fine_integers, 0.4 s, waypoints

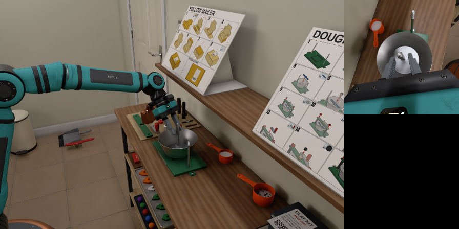R 843 92 126, 31 -49 -82, -84 -54 0, 34. Base. Camera 557 -900 722, 23 86 -45, 96 -27 -2
84299,9168,12629,24107,-13072,7647,3374,0,0,0

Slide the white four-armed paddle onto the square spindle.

83066,18301,16560,26299,-10852,7336,4575,-5,-18,-1
